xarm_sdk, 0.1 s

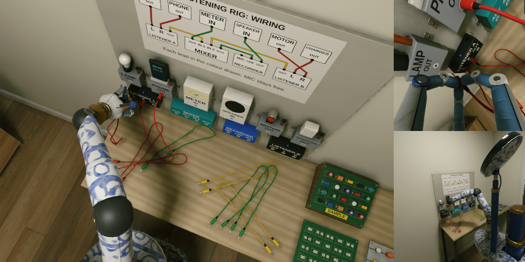R 619 266 224, 72 -1 -70, -70 2 -72, 7, tips 0 -10 130, 12 4 133, -11 5 132. Base. Camera 199 -172 1282, 35 13 -93, 38 -92 1
arm.set_servo_cartesian([619.3, 265.5, 223.8, -134.2, 0.6, -91.4])
arm.set_gripper_position(43)
arm.move_thumb(0.0, -9.6, 129.7)
arm.move_index(12.2, 4.2, 132.5)
arm.move_middle(-11.3, 4.8, 132.4)
base.move(0.0, 0.0, 0.0)

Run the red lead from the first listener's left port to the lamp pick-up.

arm.set_servo_cartesian([639.5, 269.8, 234.6, -133.8, 0.8, -89.9])
arm.set_gripper_position(0)
arm.move_thumb(0.0, -7.6, 129.6)
arm.move_index(-5.8, -0.8, 118.6)
arm.move_middle(5.6, -0.2, 119.4)
base.move(0.0, -0.1, 0.0)
